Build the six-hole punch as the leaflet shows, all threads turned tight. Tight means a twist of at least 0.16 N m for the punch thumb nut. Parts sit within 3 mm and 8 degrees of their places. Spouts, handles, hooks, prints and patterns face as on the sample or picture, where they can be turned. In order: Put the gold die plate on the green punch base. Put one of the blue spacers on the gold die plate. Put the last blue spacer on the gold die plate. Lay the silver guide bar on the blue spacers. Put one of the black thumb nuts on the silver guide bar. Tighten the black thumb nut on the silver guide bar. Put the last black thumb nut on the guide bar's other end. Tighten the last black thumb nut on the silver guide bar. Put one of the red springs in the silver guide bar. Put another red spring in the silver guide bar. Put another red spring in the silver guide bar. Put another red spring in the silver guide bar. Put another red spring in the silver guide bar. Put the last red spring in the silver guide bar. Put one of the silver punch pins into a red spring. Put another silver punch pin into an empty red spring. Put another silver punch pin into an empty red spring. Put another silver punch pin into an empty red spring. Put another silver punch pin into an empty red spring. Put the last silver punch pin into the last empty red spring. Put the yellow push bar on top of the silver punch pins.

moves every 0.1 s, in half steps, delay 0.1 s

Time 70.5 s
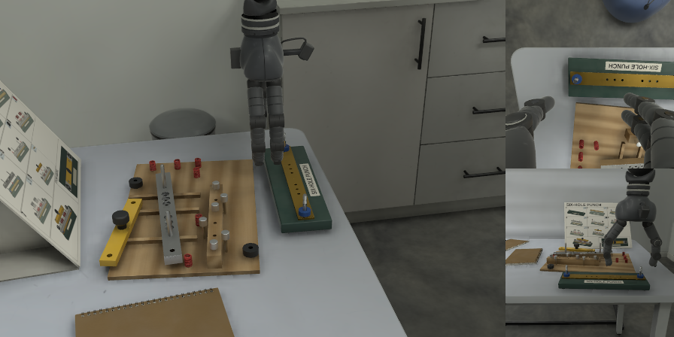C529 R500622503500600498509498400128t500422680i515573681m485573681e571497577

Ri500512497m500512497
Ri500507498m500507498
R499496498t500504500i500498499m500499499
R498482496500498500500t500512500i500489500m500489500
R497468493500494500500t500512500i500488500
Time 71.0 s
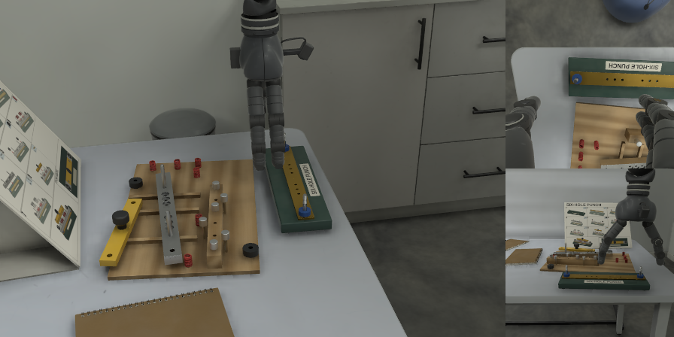C529 R499621503500600498509498400152t500411677i515586678m485587679e571497577

R491462484500482500500t500511499i500489499m500490499e495474480
R483464477500472500500t500507499i500490499m500490499
R475474469500466500500t500506500i500489500m500490500
R474484466501462502500t500506500i500488500m500488500
R473492464501462502500t500507500i500487500m500488500
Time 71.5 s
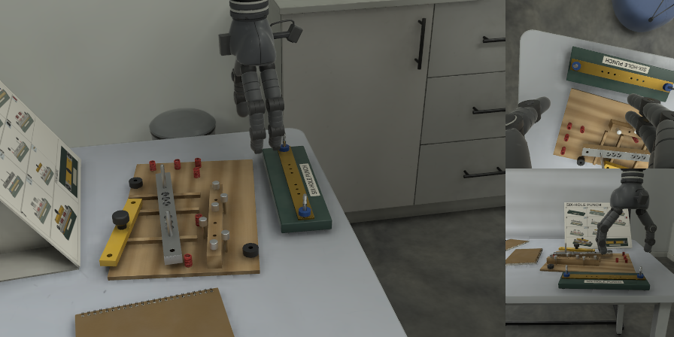C529 R495614498500600498531498405120t500426677i515568678m485569678e570491572

R471494465501462502500t500508500i500488500m500489500
R471498465500462500500t500508500i500488500m500488500e475492450
R470498463501462502500t500508500i500488500m500488500
R472498462501462502500t500509500i500488500m500488500
R473498464501462502500t500509500i500488500m500488500
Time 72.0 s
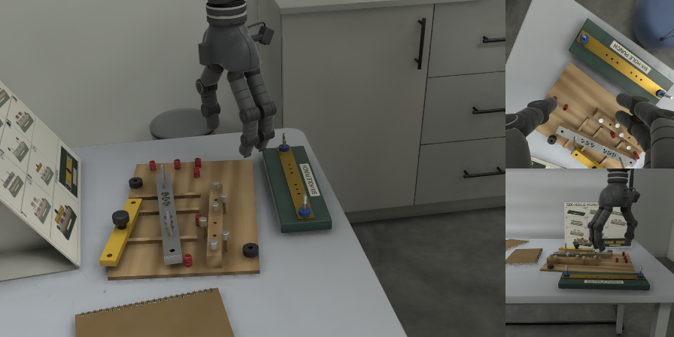C529 R487613488500600499562499422090t500438677i515550678m485551678e564488559

R470498463501464502500t500510500i500488500m500488500
R472498462501464502500t500509500i500488500m500488500
R472498462501462502500t500511500i500488500m500488500
R473498464501462502500t500512500i500488500m500488500e483494446
R473498464500462500500t500512500i500488500m500488500
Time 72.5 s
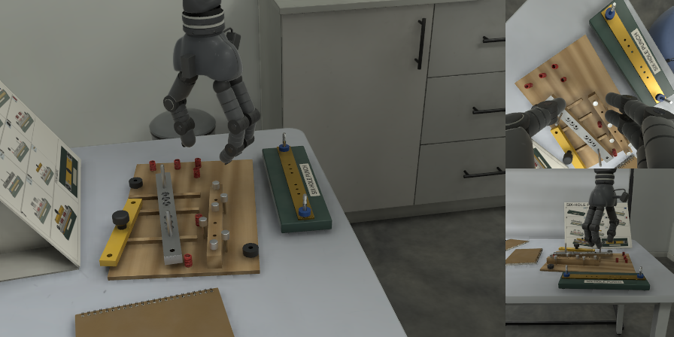C529 R479613479500600500585500448059t500452677i515532678m485534678e559487547

R470496463500462500500t500512500i500488500m500488500
R471498465501462502500t500512500i500495500m500488500
R470498463499462503500t500513500i500495500m500494500
R472500462499464503500t500513500i500496500m500495500
R473502464501464502500t500512500
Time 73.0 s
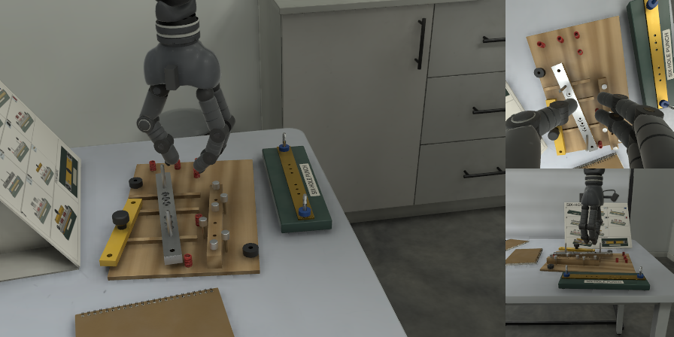C529 R470613470500600500598500481026t500471677i515520678m485519678e555485533

R473506464501462502500t500502499i500497499m500496499
R473510464501462502500t500503500i500499500m500499500
R478522470501466502500t500503500
R483530477501472502500m500501500
R490530487499484503500e482538490
